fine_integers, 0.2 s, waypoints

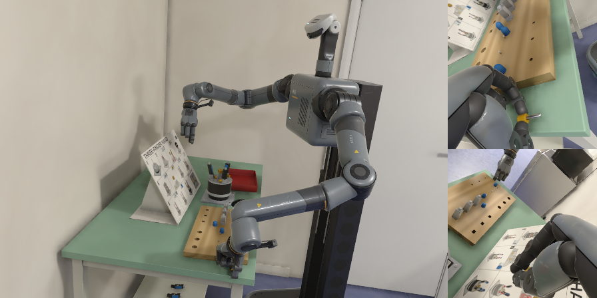R 528 -178 260, 0 0 -100, 23 97 0, 0, tips 14 38 123, 24 48 124, 6 44 69, -13 41 61. L 445 395 -1, 1 0 -100, -19 98 0, 0, tips 17 -33 107, 25 -56 108, 6 -44 67, -13 -40 60. Base. Camera 692 1313 679, -20 -94 -29, -98 18 8
52835,-17827,25988,-3630,-31166,57,0,1431,3845,12268,2357,4817,12408,560,4361,6909,-1330,4102,6091,44533,39498,-63,-2964,31213,62,18,1733,-3313,10699,2473,-5564,10843,560,-4397,6749,-1326,-4034,5993,0,0,0

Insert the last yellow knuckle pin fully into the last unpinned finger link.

52825,-17833,25990,-3630,-31166,54,0,1564,4230,12222,2362,5022,12427,560,4361,6986,-1326,4106,6170,44548,39502,607,-2965,31212,65,55,1832,-3641,10560,2478,-5225,10676,560,-4393,6635,-1322,-4127,5918,2,1,1
